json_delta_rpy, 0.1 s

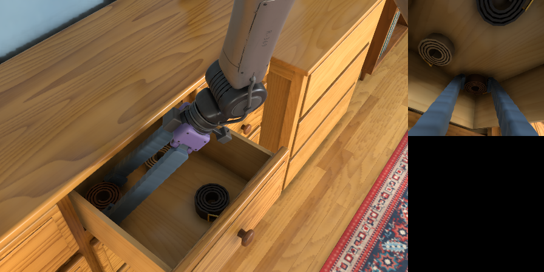R 501 -632 32, 64 -4 -77, 5 100 0, 74. Camera 346 -105 793, -7 -67 -74, -99 11 -1

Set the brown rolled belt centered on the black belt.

{"arm": {"position": {"x": -16.0, "y": 1.3, "z": 5.2}, "rotation": {"roll": -0.1, "pitch": 0.1, "yaw": 3.9}, "grip": 0.28}}
